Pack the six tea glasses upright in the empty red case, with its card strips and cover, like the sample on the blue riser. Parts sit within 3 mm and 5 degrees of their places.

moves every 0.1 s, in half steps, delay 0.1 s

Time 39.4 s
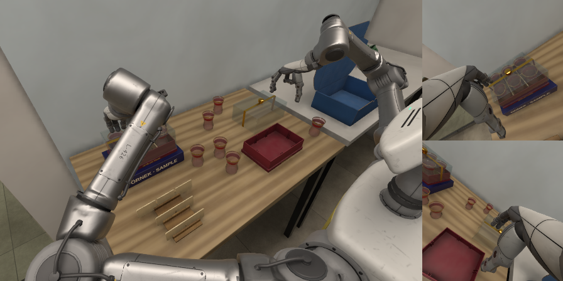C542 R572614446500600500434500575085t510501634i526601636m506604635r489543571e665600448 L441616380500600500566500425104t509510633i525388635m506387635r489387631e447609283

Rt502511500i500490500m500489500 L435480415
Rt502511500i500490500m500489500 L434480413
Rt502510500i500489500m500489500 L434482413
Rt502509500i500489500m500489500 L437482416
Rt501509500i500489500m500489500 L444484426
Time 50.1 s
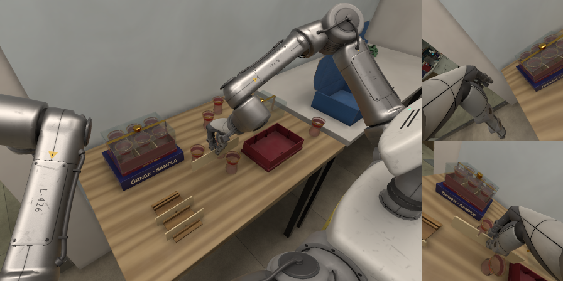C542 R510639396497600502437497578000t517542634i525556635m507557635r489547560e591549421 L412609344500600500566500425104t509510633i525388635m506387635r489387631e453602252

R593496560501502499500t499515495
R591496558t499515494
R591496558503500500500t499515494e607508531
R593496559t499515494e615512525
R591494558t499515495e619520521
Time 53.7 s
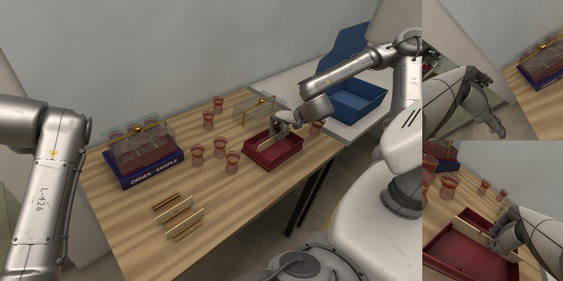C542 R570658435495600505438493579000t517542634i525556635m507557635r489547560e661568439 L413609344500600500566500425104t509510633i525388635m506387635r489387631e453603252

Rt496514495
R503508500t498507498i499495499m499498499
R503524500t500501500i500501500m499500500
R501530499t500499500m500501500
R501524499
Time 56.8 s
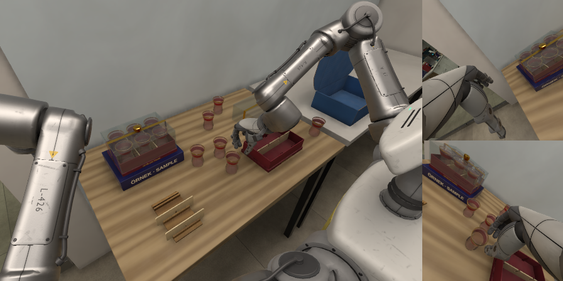C542 R529644401498600503439496579026t515530634i525572636m507572635r489543571e603550427 L412609344500600500566500425104t509510633i525388635m506387635r489387631e453602252

R424500432e410508452
R424498432499500501500e416512452
R423498433497500500500e420516450
R423498433e423518447
R423500433e427522443
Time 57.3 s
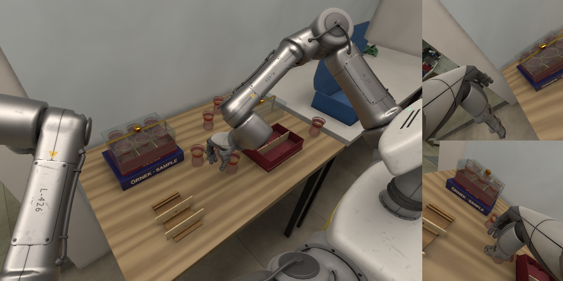C542 R507645381500600502438498579026t515530634i525572636m507572635r489543571e578552413 L412609344500600500566500425104t509510633i525388635m506387635r489387631e453603252

R424502432499498501500e431526442
R425508433497498500500e433532443
R433528443
R447550454
R468558472
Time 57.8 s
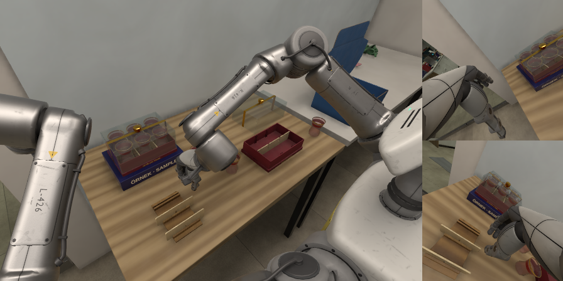C542 R486648363501600500438500578026t515530634i525572636m507572635r489543571e559559397 L412609344500600500566500425104t509510633i525388635m506387635r489387631e453602252

R487552490
R500530500
hold
hold
R503498500
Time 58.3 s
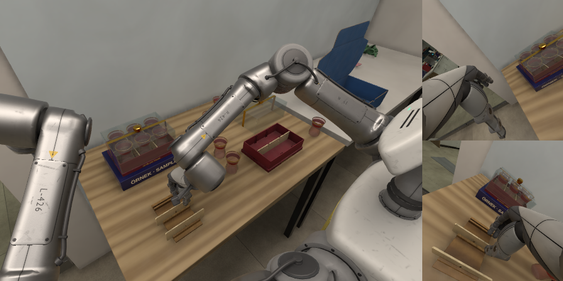C542 R481659359500600500438500578026t515530634i525572636m507572635r489543571e552566392 L413609344500600500566500425104t509510633i525388635m506387635r489387631e453602252

R503502500t500503500i500498500m500498500
R503518500t501506500i500494500m500495500
R503534500
R501534501t501505500i500494500m500495500
R501522501t501504500i500494500m500495500
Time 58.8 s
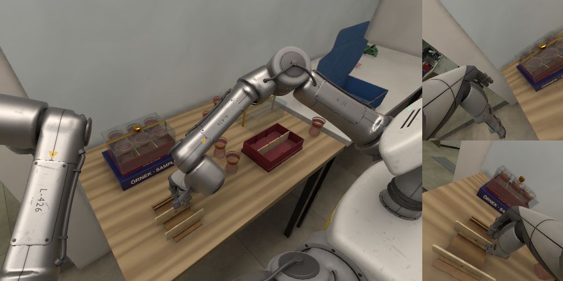C542 R481663359500600500438500578017t516534634i525567636m507568635r489543571e551569392 L412609344500600500566500425104t509510633i525388635m506387635r489387631e453602252

R503510500t501504500i500494500m500495500
R504502499t501504500i500494500m500495500
Rt501504500i500494500m500494500
Rt501504500i500494500m500494500
Rt501504500m499495500
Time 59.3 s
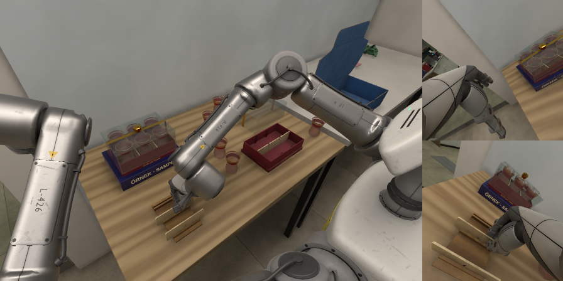C542 R481666359500600500438500578003t517540634i526559636m507560636r489543571e550571392 L412609344500600500566500425104t509510633i525388635m506387635r489387631e453602252

Rt500504499i499496499m499499499
Rt501511496i498494497m499497497r500501498
Rt502517493i498492496m500494496r500500497
Rt502517493i498491496m500493496r500500497
Rt501517494i498490496m499492497r500500497
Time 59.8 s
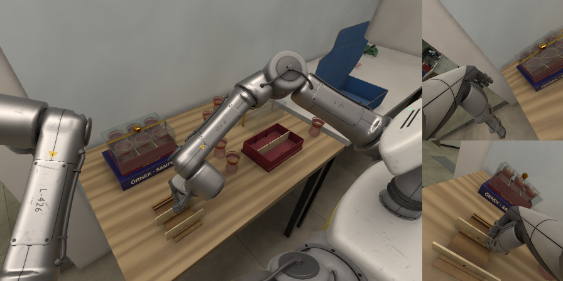C542 R481666359500600500438500578000t517542634i526557636m507557635r489544569e550571392 L412609344500600500566500425104t509510633i525388635m506387635r489387631e453602252

Rt501516494i497489496r500500497
Rt501516494r500500497
Rt501517494i497490496r500501497
Rt501517494r500501497
R503494500t501517494m500493496r500501497
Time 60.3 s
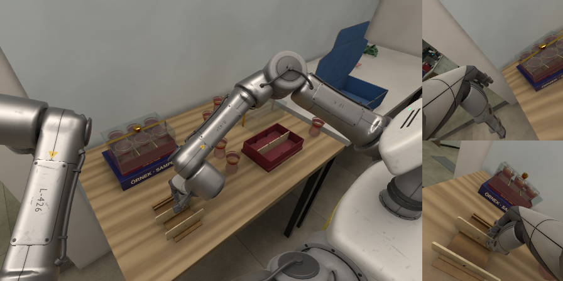C542 R481666359500600500438500578000t517542634i526556636m506557635r489544565e550571392 L412609344500600500566500425104t509510633i525388635m506387635r489387631e453602252

R503478500t501517493r500501497
R504460501t501517493
R511438505500502500500t501517494m500494497r500501499
R523424514500506500500t501517494r500501499
R540424528500514500500t501517494
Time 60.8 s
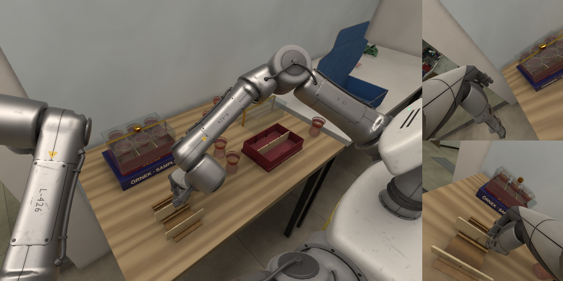C542 R481658360500600500438500579000t517542634i526556636m507556635r489546561e553566393 L412609344500600500566500425104t509510633i525388635m506387635r489387631e453602252

R559434543500522500500t501517494
R571454553500530500500t501517494e547458526
R579474557501534501500t501517494
R580486558503536500500t501517494
R580488558501538499500t501517494
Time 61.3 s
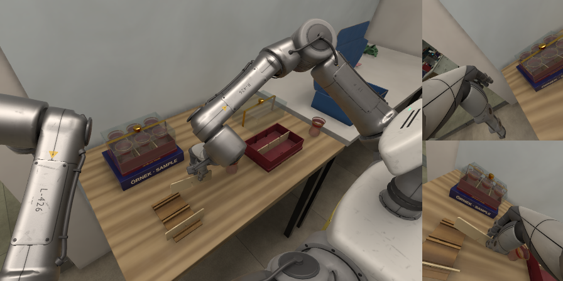C542 R497644371498600501457499590000t517542634i526556636m507557635r489546560e566553400 L413609344500600500566500425104t509510633i525388635m506387635r489387631e453602252

R580490561501538499500t501517494
R581492560501538499500t501517494
R581490560503538497500t500517494e541484526
R581490560503538497500t500517494e543484525
R580490558501538499500t500517494
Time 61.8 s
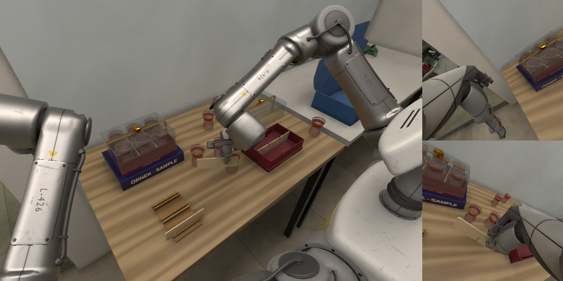C542 R518641388499600502491498600000t517542634i526556636m507557635r489546560e578548409 L412609344500600500566500425104t509510633i525388635m506387635r489387631e453602252

R581490560501540499500t500517494
R581490560503538497500t500517493
R581490560503538497500t500517493
R581490560503538497500t500517493e556496529
R580492561503538497500t500517494i497490496e558496526
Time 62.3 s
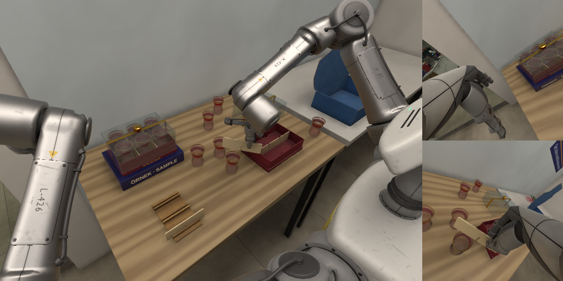C542 R540638404500600504526497597000t517542634i526556636m507557635r489546560e594545419 L412609344500600500566500425104t509510633i525388635m506387635r489387631e453602252

R579490560503538497500t500517494
R580490558501538499500t500517494
R581490560501538499500t500517494
R583492561503538497500t500517494e568508524
R583498561503536497500t500517494e568510522
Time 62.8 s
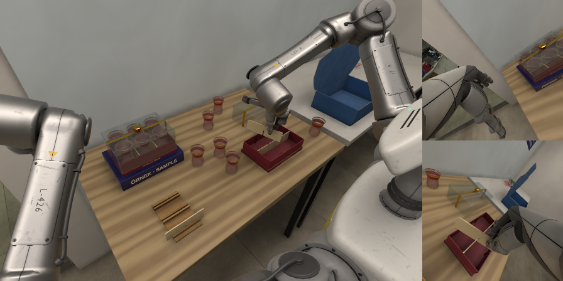C542 R561635420502600504558495582000t517542634i526556636m507557635r489546560e613546427 L412609344500600500566500425104t509510633i525388635m506387635r489387631e453602252

R580506561503534497500t500517494e567518526
R569532553501526499500t500517494e546528528
R554560542501516499500t500517493e522534529
R533566524501508499500t500517493e496532524
R514554508t500517493
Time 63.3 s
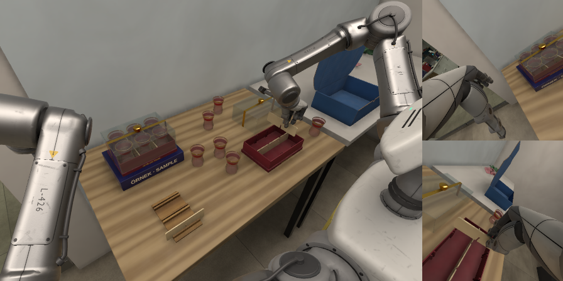C542 R580642435504600504577494564000t517542634i526556636m507557635r489546560e629551434 L413609344500600500566500425104t509510633i525388635m506387635r489387631e453602252

R506528500t500517494
R504506499t500517494
R504500499t499517494
Rt499517494
R501500501499500499500t499517494
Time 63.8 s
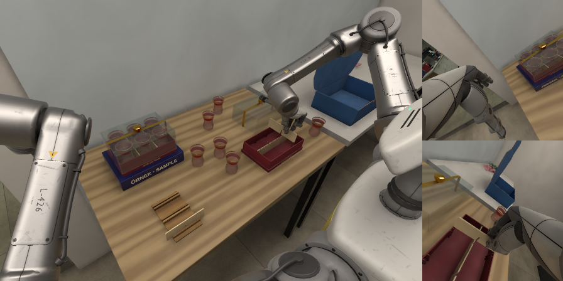C542 R582649436505600505577493563000t517542634i526556636m507557635r489546560e627554436 L412609344500600500566500425104t509510633i525388635m506387635r489387631e453602252

R500502503491500494500t499517493m499494497
R497504503487500490500t499517493
R500508503490500493500t499517493
R501512501t499517494
R501514501500500500500t499517494
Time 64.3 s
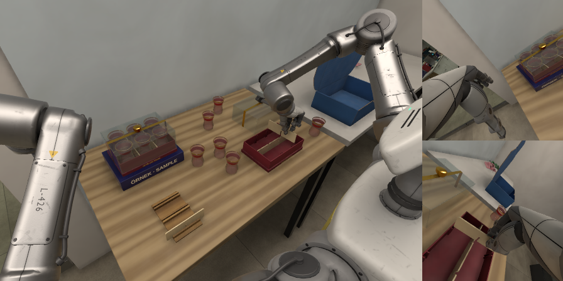C542 R581651436510599498577494563000t517542634i526556636m507557635r489546560e625556437 L412609344500600500566500425104t509510633i525388635m506387635r489387631e453602252

R500514503t499517494
R500514503t499517494
R503514500501500501500t499517494
R506518497507500507500t499517493
R507520493511500511500t499517493
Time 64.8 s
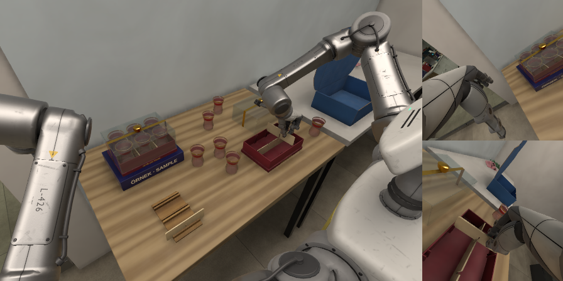C542 R581655436510599498577493563000t517542634i526556636m506557635r489546560e623558438 L412609344500600500566500425104t509510633i525388635m506387635r489387631e453602252

R507512493509500508500t499517493
Rt498517494
Rt498517494
Rt498517494
R503502500t499513495i498492497m500496498
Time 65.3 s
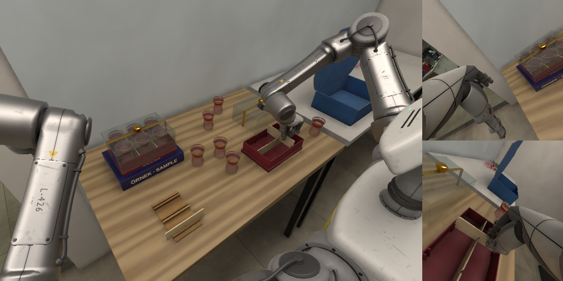C542 R581658436505600504577494563000t517542634i526556636m506557635r489546560e623559439 L412609344500600500566500425104t509510633i525388635m506387635r489387631e453602252

R503516500t499504498i499497499m500498499
R503530500t500499500i500501500m500501500e476512505
R503530500
R503520500i500501500m500501500
R503510500t500499500i500501500m500501500
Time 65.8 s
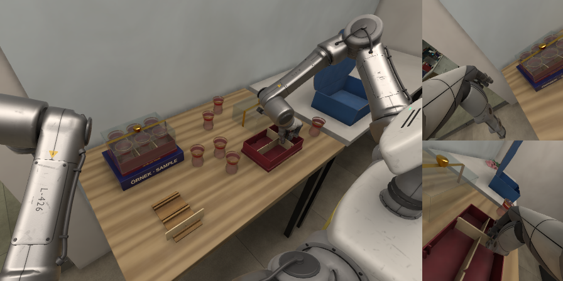C542 R581663436505600504577494563001t517540634i526558636m507558635r489546560e620561440 L412609344500600500566500425104t509510633i525388635m506387635r489387631e453602252

Rt500497500i500503500m500503500
Rt499493500i500508500m500507500r500499503
Rt499495500r500498506
Rt500498500r500497507
Ri500501499r500498507
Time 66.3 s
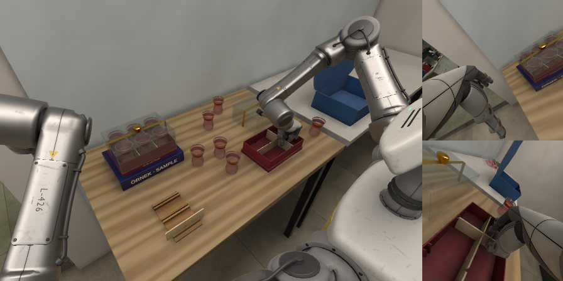C542 R581664436505600504577494563013t516535634i526564636m507564635r489545563e619562440 L412609344500600500566500425104t509510633i525388635m506387635r489387631e453602252

Rr500499505
hold
Rr500500502
hold
hold
R503476500t499496500i500504500m500504500
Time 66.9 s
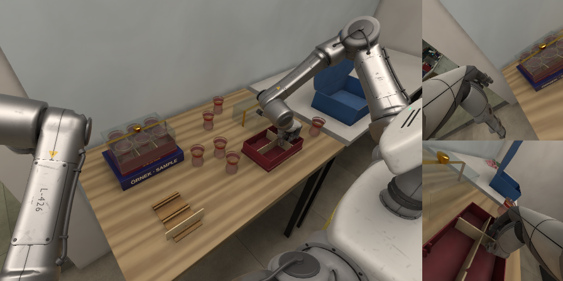C542 R581664436505600504577494563014t516535634i526565635m507565635r489543571e619562440 L412609344500600500566500425104t509510633i525388635m506387635r489387631e453602252

R501452499t499494500i500506500m500506500
R496436490500498500500
R484428479500494500500m500503500
R464434462500486500500
R446450447500478500500e453466468
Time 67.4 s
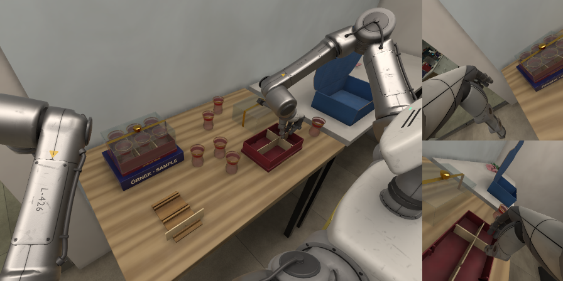C542 R578649433504600504575494566025t515530634i526571635m507571635r489543571e624555436 L413609344500600500566500425104t509510633i525388635m506387635r489387631e453602252

R437472439500470500500e434472467
R434488433499466501500e429482470
R434498433497464500500e427490471
R435500434499464501500e429492470
R435500434497464503500e432494467
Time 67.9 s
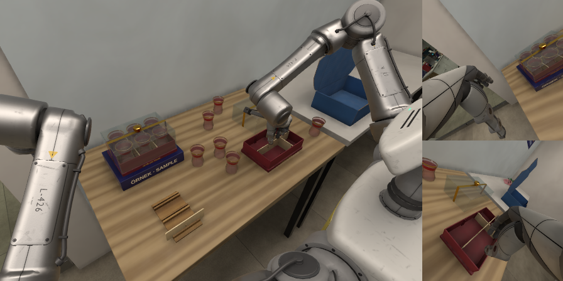C542 R560644415504600505552494585026t515530634i526571635m507572635r489543571e607548428 L412609344500600500566500425104t509510633i525388635m506387635r489387631e453603252

R435500434497464503500e436496466
R435500434499464501500e437500464
R434500433497464503500e440502464
R435500434496464501500e446502464
R435500434497464503500
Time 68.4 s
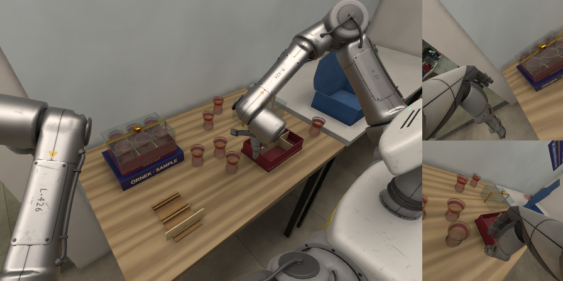C542 R541644397501600504521496598026t515530634i526571635m507572635r489543571e589547417 L412609344500600500566500425104t509510633i525388635m506387635r489387631e453602252

R434500433497462503500
R433498434499464501500
R434498436499464501500
R434500436497464503500e457510464
R434500436497464503500e460510464
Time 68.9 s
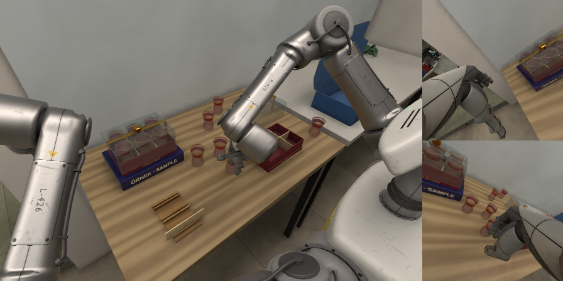C542 R522645378501600503486497599026t515530634i526571635m507572635r489543571e575548406 L412609344500600500566500425104t509510633i525388635m506387635r489387631e453602252

R433498434496464501500e461514465
R434498436497464500500
R434500436497464503500
R433504434497464503500
R433510434499466501500
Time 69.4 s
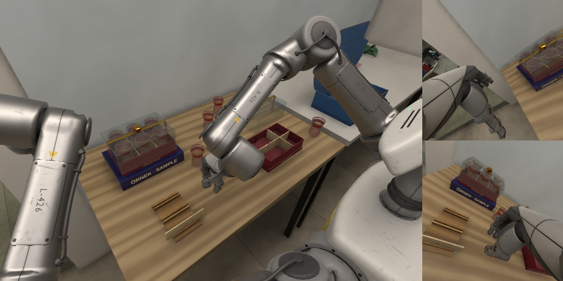C542 R503645360500600501454499589026t515530634i526571635m507572635r489543571e564552396 L412609344500600500566500425104t509510633i525388635m506387635r489387631e453602252

R438530443499474501500
R453550454497482503500e452554478
R473556474497490503500e458564498
R489550492e470552505
R497530500
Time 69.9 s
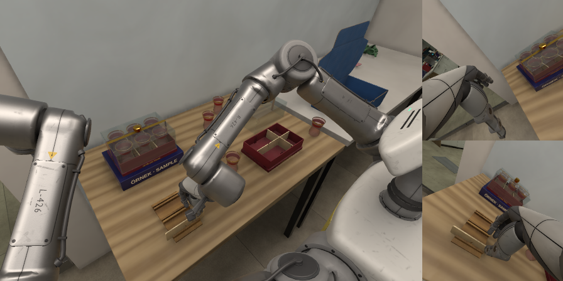C542 R490656348501600500438500579026t515530634i526571635m507572635r489543571e552563389 L412609344500600500566500425104t509510633i525388635m506387635r489387631e453602252

R503508500
hold
hold
R503516500t500503500m500498500
R504534501501498501500t501506500i500496500m500495500
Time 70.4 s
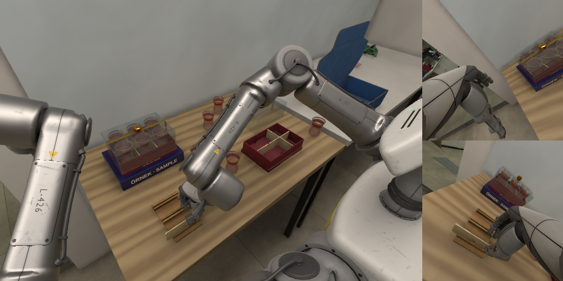C542 R490659348500600500438500579026t515530634i526571635m507572635r489543571e551566389 L413609344500600500566500425104t509510633i525388635m506387635r489387631e453602252

R504534501m500495500e486530503
R503524500t501505500m500495500e487532507
R503512500t501504500i500496500m500495500
Rt501504500i500496500m500495500
Rt501504500i500496500m500495500
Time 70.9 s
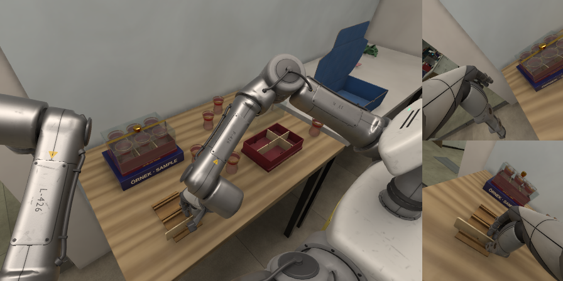C542 R490666348500600501438499578012t516537634i526566635m507564635r489543571e548572390 L412609344500600500566500425104t509510633i525388635m506387635r489387631e453602252

Rt501504500i500496500m500495500
Rt501504500i500496500m500495500
Rt501504500i500496500m500495500
Rt500501500i500496500m500499500
Rt500499500i500496500
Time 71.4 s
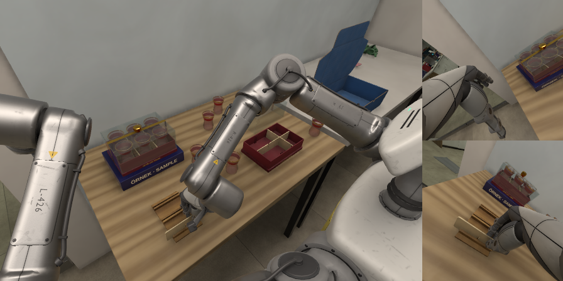C542 R490666348500600501438499578001t517541635i526560635m507558636r489543571e548572390 L412609344500600500566500425104t509510633i525388635m506387635r489387631e453602252

Ri500495500
Rt501508498i499499499m500495498
Rt502515495i499497498m499492497r500500497
Rt502521493i498495497m499491496
Rt502518493i498493497m499491495r500500497
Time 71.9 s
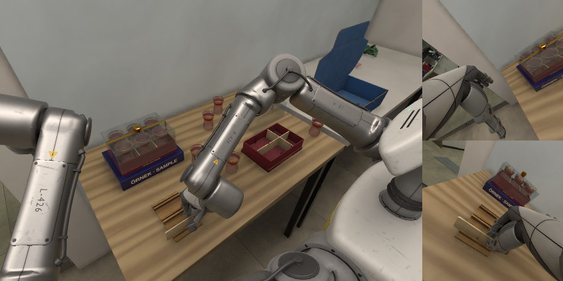C542 R490666348500600501438499578000t517543634i525558635m507557636r489543570e548572390 L412609344500600500566500425104t509510633i525388635m506387635r489387631e453602252

Rt502517494r500500497
R503494500t501516494m500490495r500500497
R504478501t501516494r500500497
R507458504500502500500t501516493r500501497
R517438514500506500500t501516494r500501497
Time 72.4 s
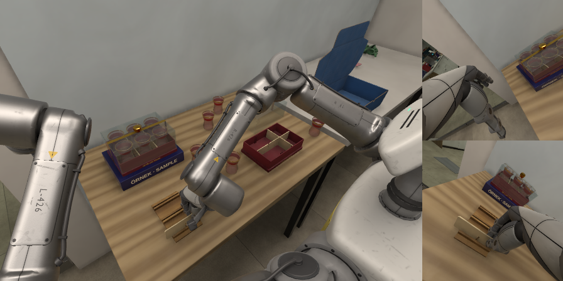C542 R491663348500600501438499578000t517543634i525558635m508557636r489543565e549571390 L412609344500600500566500425104t509510633i525388635m506387635r489387631e453602252

R529428525500512500500t501516494r500501497
R543436539500524500500t501517494
R556448552501532501500t501517494r500501498
R563464559501536501500t501517494
R563478561501538499500t501517494r500502499
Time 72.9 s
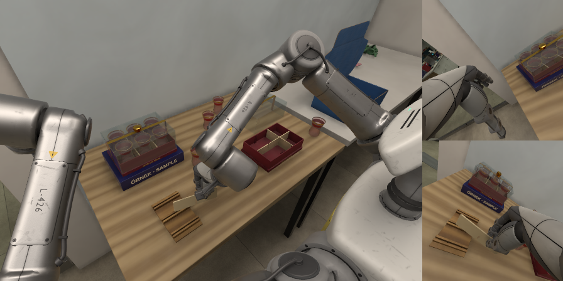C542 R501647358498600501454498589000t517543634i525558635m508556635r489545561e558560396 L412609344500600500566500425104t509510633i525388635m506387635r489387631e453602252

R563486561501538499500t501517494
R566488561503538500500t501517493
R567486563503540500500t501516493
R565486563503540497500t501516493
R565486563503538497500t501516494e537488531
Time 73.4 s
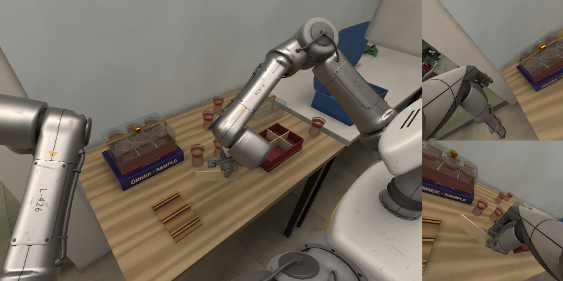C542 R518643375498600502489497599000t517543634i525558635m508556635r489546560e568555406 L412609344500600500566500425104t509510633i525388635m506387635r489387631e453602252

R563486561503538500500t501516494
R565486560503538500500t501516494
R566488561503540497500t501517494
R565488563503540497500t501517494
R565488563501538499500t501517494e550496535
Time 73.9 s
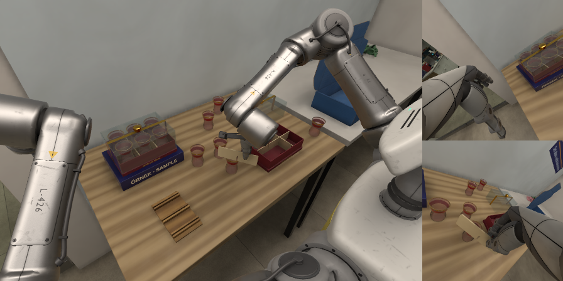C542 R535640392500600504525496597000t517543634i525558635m508556635r489546560e581552416 L412609344500600500566500425104t509510633i525388635m506387635r489387631e453602252

R565486563501538499500t501516494m498491495
R565486563503538497500t501516494i499494497e557486522
R566488561503540497500t501516494e557480511
R566486561503540497500t501516494e558488518
R566490564501538499500t501516494i499493498m499492496e561502529
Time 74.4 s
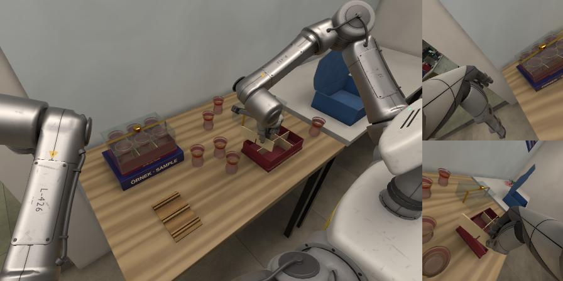C542 R552636409502600505557494582000t517543634i525559635m507556635r489546560e597549424 L412609344500600500566500425104t509510633i525388635m506387635r489387631e453603252

R565500566501536499500t501516494e558512532
R560528559503530497500t501516494e542524535
R552554547501520499500t501516494e520534534
R532562528501510499500t500516494e499534527
R513554510t500516494e482528516
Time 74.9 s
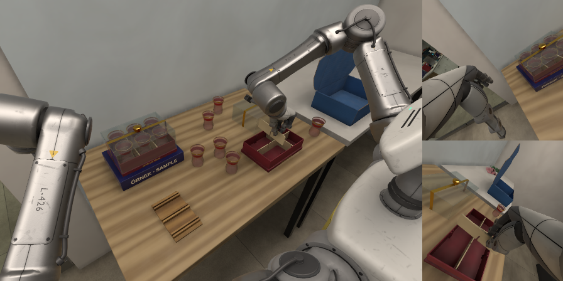C542 R567643424505600505577493564000t517543634i525558635m507556635r489546560e612552432 L413609344500600500566500425104t509510633i525388635m506387635r489387631e453602252

R504530501t500516494
Rt500516494
R504500499t500516494
Rt500516494
R501500501500498500500t500516494
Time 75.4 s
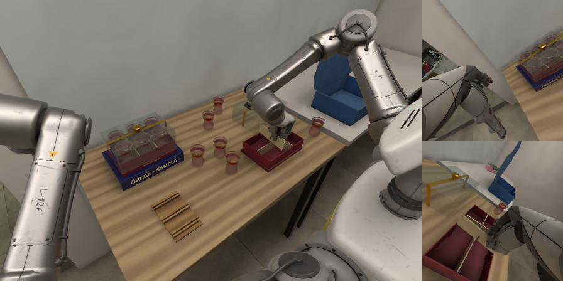C542 R568649424505600505577492564000t517543634i525558635m507556635r489546560e610556435 L413609344500600500566500425104t509510633i525388635m506387635r489387631e453602252

R500500503493488496500t500516494
R499504504487478490500t500516494
R501510504490482493500t500516494
R503512500t500516494
R501512501t500516494
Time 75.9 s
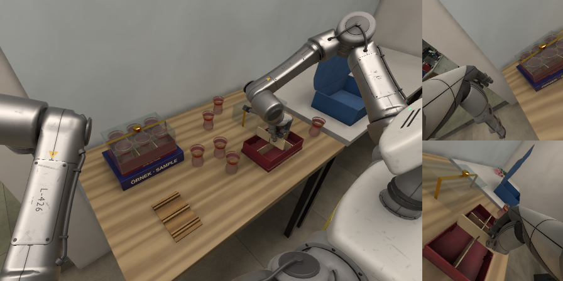C542 R567651425510600500568494573000t517543634i525558635m507556635r489546560e610558436 L412609344500600500566500425104t509510633i525388635m506387635r489387631e453602252

R500514503t500516494
R500514503t500516494
R503514500501500501500t500516494
R507518496507500507500t500516494
R507520493513500510500t500516494
